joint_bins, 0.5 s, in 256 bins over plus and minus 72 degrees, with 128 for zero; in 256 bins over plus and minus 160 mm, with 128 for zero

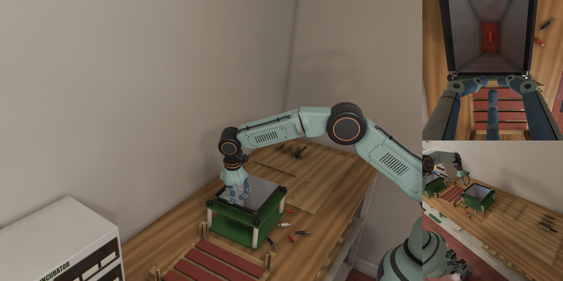R joints -20 45 65 -14 70 -129, 594 156 1016, 1 -22 -98, -90 43 -10, 21, tips 0 -19 147, 16 9 147, -16 10 147. Torso joints 311. Base. Camera 62 1037 1739, 53 -72 -44, -80 -60 2

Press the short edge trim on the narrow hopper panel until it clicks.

128 128 126 128 129 127 20 128 133 127 125 126 128 131 126 128 128 128 128 128
